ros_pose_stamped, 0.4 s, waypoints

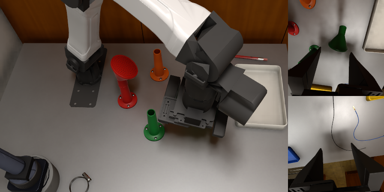R 397 -295 125, 3 -1 -100, 0 100 -1, 75. L 345 178 88, -9 13 -99, 98 -18 -11, 75. Camera 329 -197 675, -14 54 -83, 99 10 -10
right_pose: {position: {x: 0.3966, y: -0.2951, z: 0.1248}, orientation: {x: 0.001, y: 1.000, z: -0.003, w: 0.013}}
right_gripper: {position: 0.0750}
left_pose: {position: {x: 0.3451, y: 0.1781, z: 0.0880}, orientation: {x: -0.769, y: -0.634, z: -0.006, w: 0.078}}
left_gripper: {position: 0.0750}

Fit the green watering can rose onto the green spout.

left_pose: {position: {x: 0.3516, y: 0.1901, z: 0.0278}, orientation: {x: -0.803, y: -0.589, z: -0.002, w: 0.089}}
